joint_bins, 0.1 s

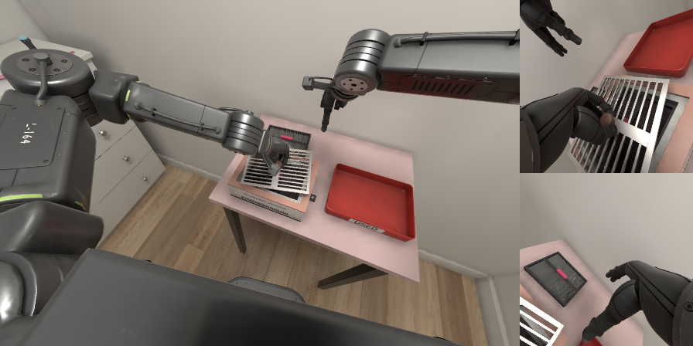R joints 114 28 -110 102 72 -67 80, 565 -61 1007, 0 0 -100, 100 0 0, 81, tips 13 -11 103, 20 89 104, 5 90 105, -9 34 56, -18 33 50. L joints 99 39 -110 126 51 -57 70, 449 43 904, 0 0 -100, -85 53 0, 9, tips 14 -31 103, 22 -54 105, 4 -51 105, -8 -36 47, -18 -35 43. Torso joints 670. Base. Camera 125 16 1329, 56 13 -82, 22 -98 0

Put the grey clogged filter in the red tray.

128 128 128 128 128 128 128 255 128 128 128 128 128 128 128 128 128 128 128 128 128 128 128 128 128 128 128 128 128 128 0 128 129 128 128 128 128 128 128 128 128 128 128 128 128 128 128 128 128 128
